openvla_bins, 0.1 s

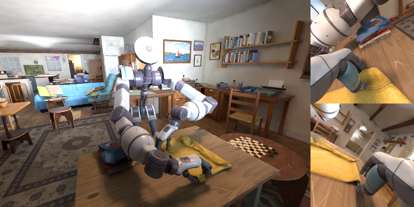R 209 341 652, 51 79 34, 83 -56 5, 35, tips 21 30 153, 30 86 154, 6 86 155. L 53 293 875, 2 96 28, 75 -20 63, 43, tips 21 -27 153, 30 -90 155, 6 -90 155. Base. Camera 1308, -2 -96 -27

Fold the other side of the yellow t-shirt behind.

130 128 130 128 128 128 75 128 128 128 128 128 128 128 128 128 128 128 128 128 128 128 91 128 128 128 128 128 128 128 128 128 128 128 128
